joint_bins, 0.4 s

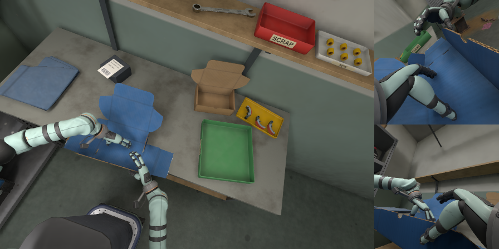R joints 7 20 -13 110 110 -34 -32, 453 -71 931, 27 89 -38, 68 10 73, 81, tips 8 -8 103, 18 89 104, 4 90 105. L joints 61 35 -54 80 104 -68 -12, 523 35 863, -5 -5 -100, -25 97 -4, 81, tips 13 11 103, 18 -89 104, 5 -91 105. Torso joints 249. Base. Camera 329 -245 1757, 43 0 -90, 32 -94 15

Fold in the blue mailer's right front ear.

120 125 128 132 127 130 125 255 132 127 128 128 128 128 128 128 128 128 128 128 127 128 128 128 233 128 128 128 128 128 128 126 129 128 128 128 128 128
